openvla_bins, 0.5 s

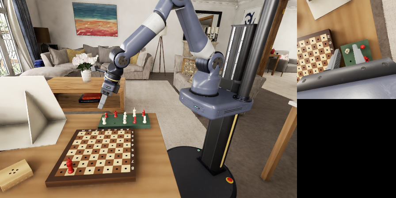R -213 23 667, -42 86 30, -13 -38 92, 36. Base. Camera 1182, 4 -92 -39

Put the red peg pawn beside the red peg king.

126 131 170 128 128 128 83 128 128 128
